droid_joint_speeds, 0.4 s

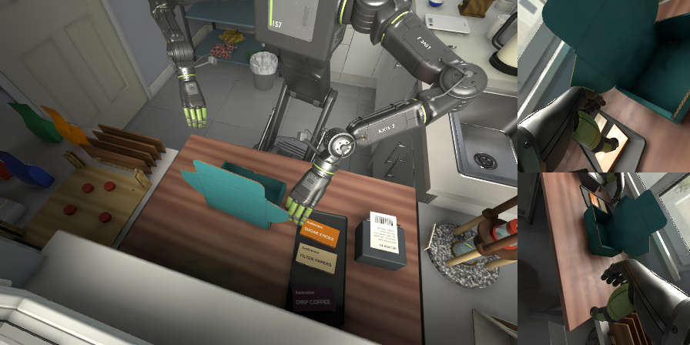R joints 59 68 -82 124 57 -42 3, 405 -194 133, 15 -9 -98, 54 84 1, 58, tips 15 10 125, 21 83 125, 4 83 125, -12 84 122, -28 86 110. L joints 71 62 -94 104 42 -44 45, 523 286 115, 8 11 -99, -96 28 -4, 69, tips 15 -4 124, 21 -89 125, 4 -89 125, -13 -89 122, -28 -91 109. Torso joints 458. Base. Camera 851 352 770, -47 -30 -83, -53 85 -1

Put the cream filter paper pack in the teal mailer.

[0.00, 0.00, 0.00, 0.00, -0.01, 0.00, 0.00, 0.40, 0.000, 0.000, 0.000, 0.000, 0.000, 0.000, 0.000, 0.000, 0.000, 0.000, 0.000, 0.000, 0.000, 0.000, 0.000, -0.09, -0.20, 0.16, -0.22, -0.02, -0.29, 0.57, 0.28, 0.000, 0.000, 0.000, 0.000, 0.000, 0.000, 0.000, 0.000, 0.000, 0.000, 0.000, 0.000, 0.000, 0.000, 0.000, 0.002, 0.000, 0.000, 0.000]
